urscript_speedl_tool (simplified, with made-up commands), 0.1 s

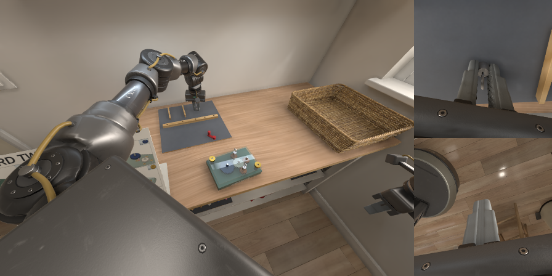R 472 430 106, 0 100 0, 99 0 17, 0. L -65 527 705, 0 99 12, -100 0 4, 14. Base. Head 33 49. Camera 1390, 0 75 66, 100 0 0

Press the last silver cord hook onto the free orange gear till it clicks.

right: speedl(in_tool([0.000, 0.000, 0.000, 0.00, 0.00, 0.00]), a=5)
right: rq_move(255)
left: speedl(in_tool([-0.004, -0.010, -0.110, 0.00, 0.00, 0.00]), a=5)
left: rq_move(239)
set_base([0.000, 0.000, 0.00])
set_head([0.00, 0.00])
